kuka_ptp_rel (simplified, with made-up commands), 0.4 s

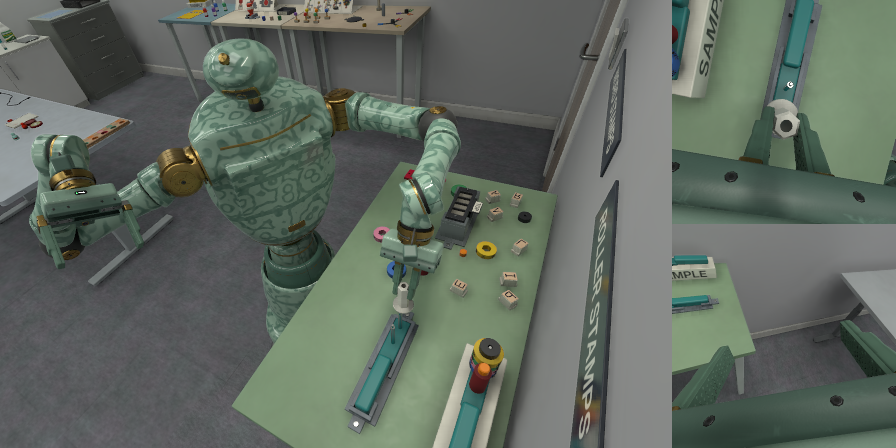R joints 12 76 61 138 -132 118 -33, 377 -403 386, 87 3 -49, 25 -88 40, 110. L joints 106 25 -89 78 -108 85 -30, 619 70 168, 21 -33 -92, -85 -53 -1, 21. Torso joints 271. Base. Camera 962 -195 805, -66 27 -70, 48 87 -12

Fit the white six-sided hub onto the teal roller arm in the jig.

L: PTP_REL {A1 -1.10, A2 -0.09, A3 -0.17, A4 0.94, A5 -0.52, A6 -1.14, A7 0.89}
L: GRIP(17.0)
